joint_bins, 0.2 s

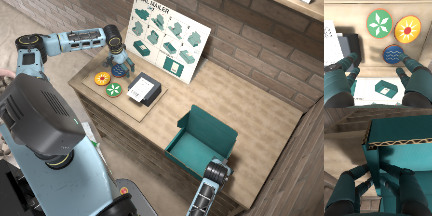R joints 6 23 -23 97 19 -68 -77, 501 -197 842, 43 10 -90, -20 98 2, 4, tips 19 -12 128, 19 8 128, -19 10 129, -19 -10 128. L joints 28 70 -44 92 71 -75 -59, 444 433 919, 5 0 -100, -26 97 -1, 85, tips 19 51 131, 19 -51 131, -19 -50 131, -19 50 131. Torso joints 814. Base. Camera 117 -311 1989, 28 38 -88, 79 -61 -1

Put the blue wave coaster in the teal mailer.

139 119 121 117 123 126 130 0 128 128 128 128 128 128 128 128 128 128 128 128 133 115 127 89 130 131 99 205 128 129 128 128 126 128 128 127 128 128 130 128 128 128 128 128
